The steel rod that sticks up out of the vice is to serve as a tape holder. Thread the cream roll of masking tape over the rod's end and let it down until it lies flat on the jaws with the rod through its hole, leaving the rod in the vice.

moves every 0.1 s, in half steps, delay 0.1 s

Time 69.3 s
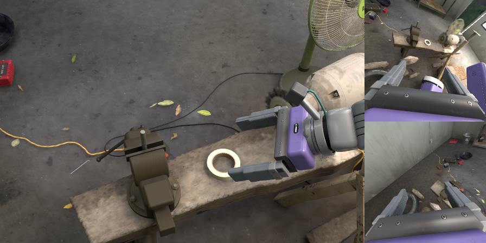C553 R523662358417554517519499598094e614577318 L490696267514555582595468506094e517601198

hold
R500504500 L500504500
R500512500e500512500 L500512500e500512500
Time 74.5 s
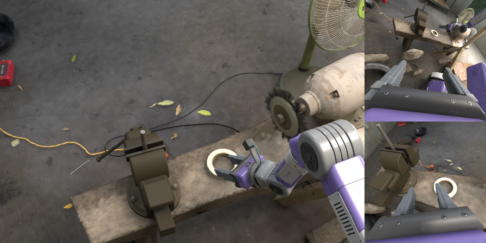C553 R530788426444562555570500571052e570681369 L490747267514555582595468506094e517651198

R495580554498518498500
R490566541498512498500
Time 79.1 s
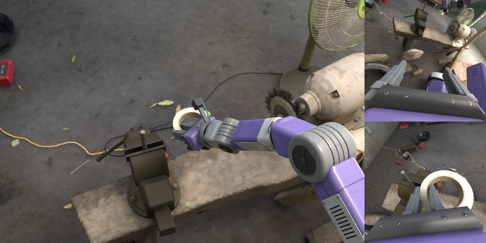C553 R494761439444564552568500573023e564675365 L490747267514555582595468506094e517651198

R407468475500494500500
R407478475500492500500
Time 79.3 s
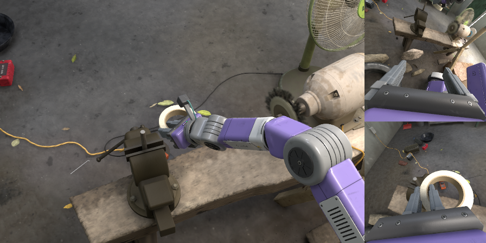C553 R484756437442564551566500575023e561676364 L490747267514555582595468506094e517651198

R410486476500492500500
R430496482
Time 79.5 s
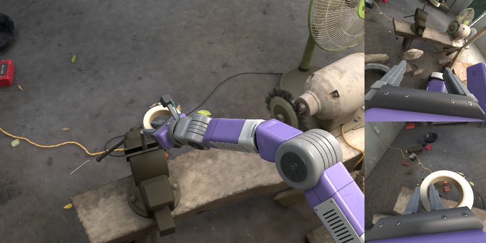C553 R474754434441564549564500577023e558679363 L490747267514555582595468506094e517651198

R446500484e464530485
R467500491502498502500e475518489
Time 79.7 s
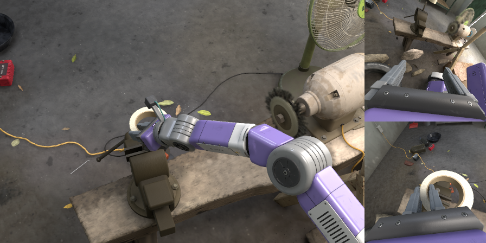C553 R465753432440565548562500578023e554684362 L490747267514555582595468506094e517651198

R482500496
hold
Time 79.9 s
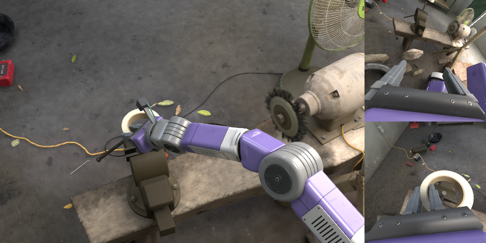C553 R461753431440564547562500579023e551686361 L490747267514555582595468506094e517651198

R498498500
hold
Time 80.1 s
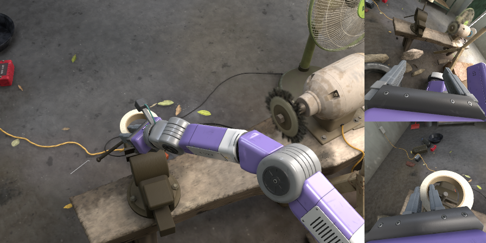C553 R460754430439564547562500579023e551687361 L490747267514555582595468506094e517651198

hold
R503514506
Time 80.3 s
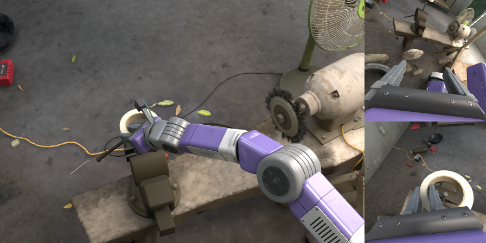C553 R460753430439564547562500579023e551687361 L490747267514555582595468506094e517651198

R504532513
R505558511
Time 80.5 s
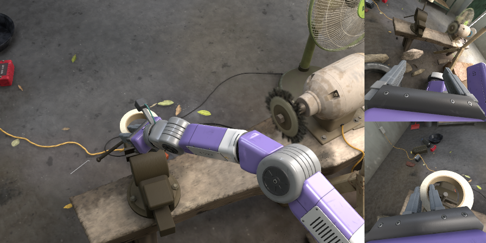C553 R461754431439564548562500579023e551688361 L490747266514555582595468506094e517651198

R503576508
R501584504
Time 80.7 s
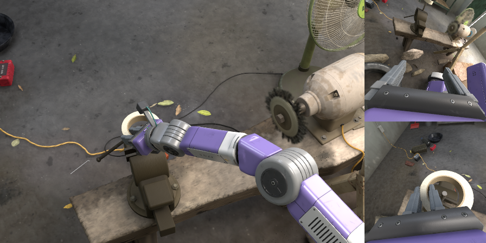C553 R461761432439564547562500579023e551693362 L490747267514555582595468506094e517651198

R502582502
R502564500
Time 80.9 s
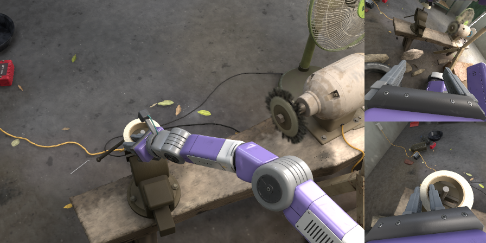C553 R461770433439564547562500579023e550701362 L490747267514555582595468506094e517651198

R500546500
R500532502
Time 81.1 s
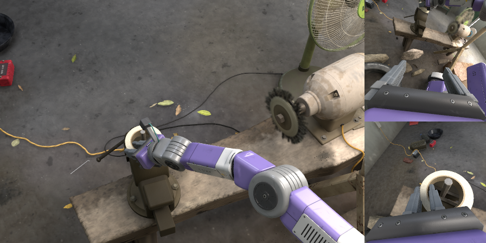C553 R461778433439564547562500579023e549708362 L490747267514556582595468506094e517651198

R500524500
R500512500
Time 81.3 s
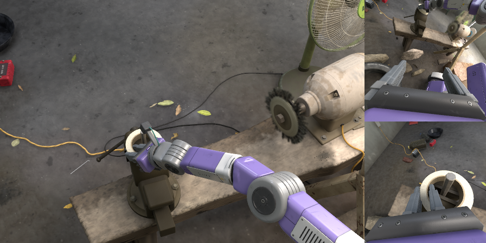C553 R461782433439564547562500579023e549713361 L490747267514555582595468506094e517651198

R501510496498500498500
hold
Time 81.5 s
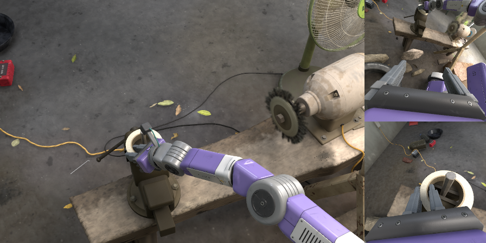C553 R461782433439563548562500579023e549714361 L490746266514555582595468506094e517651198

hold
R501506496498500498510
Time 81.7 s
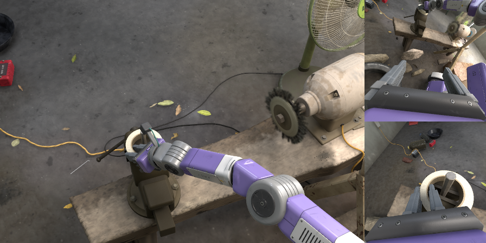C553 R461782433439563548562500579023e549714361 L490747266514555582595468506094e517651198

R501502496498500498511
R501500496
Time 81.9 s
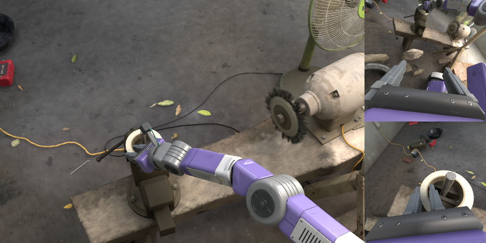C553 R461782433440564548562500579023e549714361 L490747267514555582595468506094e517651198

hold
hold
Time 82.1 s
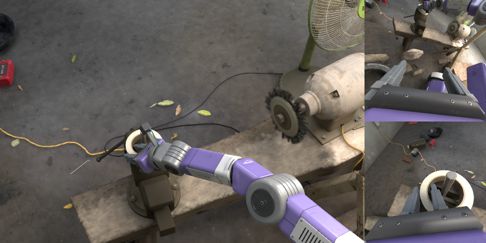C553 R461782433440564548562500579034e549713361 L490747267514555582595468506094e517651198

R500498498
R505490495
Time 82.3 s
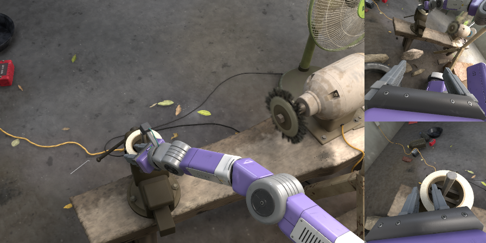C553 R461782433440564548562500579034e549713361 L490747267514555582595468506094e517651198

R514480488
R525466479
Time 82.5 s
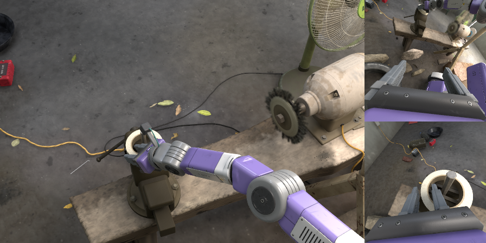C553 R462780432440564548562500579034e549711361 L490747267514555582595468506094e517651198

R536454471500500500525
R547442466
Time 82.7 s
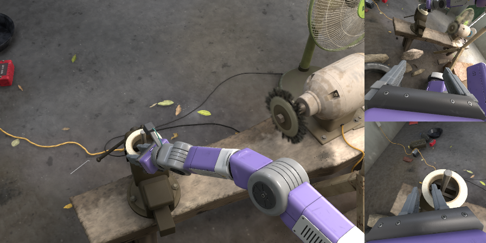C553 R465776429440564548562500579034e548700361 L490747267514555582595468506094e517651198

R554434461500500500540e506384471
R554434461498500500540e518396474
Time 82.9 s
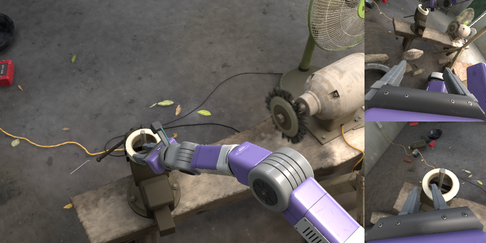C553 R471769425440564548562500579034e547687357 L490747267514555582595468506094e517651198

R547442464498500498540e520414474
R532458472500500498540
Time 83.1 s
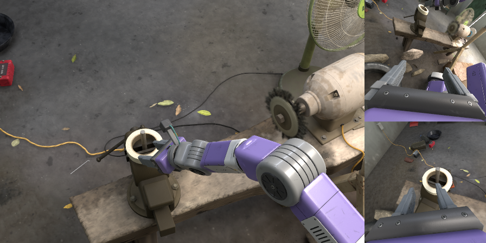C553 R477762421440564548562500578059e549675354 L490746267514555582595468506094e517652198

R521474481500498500528
R509488491
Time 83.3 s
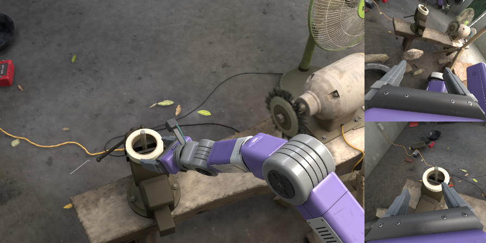C553 R480758418440564548562500578088e550668351 L490747266514555582595468506094e517651198

R501496496
hold
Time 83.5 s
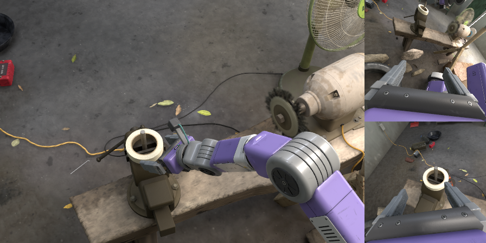C553 R481757418439564547562500579094e551666351 L490747267514555582595468506094e517651198

hold
hold
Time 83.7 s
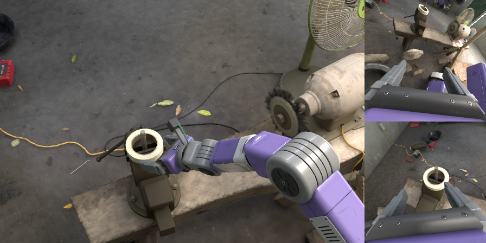C553 R481757417439564547562500579094e551666351 L490747267514555582595468506094e517651198

hold
hold
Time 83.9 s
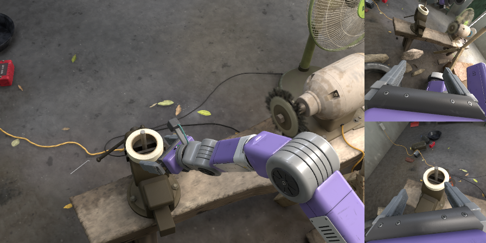C553 R481757417439564547562500579094e551666351 L490747267514555582595468506094e517651198

hold
hold
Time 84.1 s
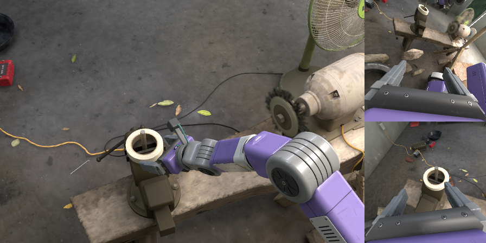C553 R481757417439564547562500579094e551666351 L490747267514555582595468506094e517651198

hold
hold
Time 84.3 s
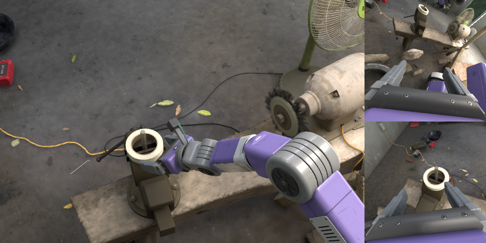C553 R481757417439564547562500579094e551666351 L490747267514555582595468506094e517651198

done
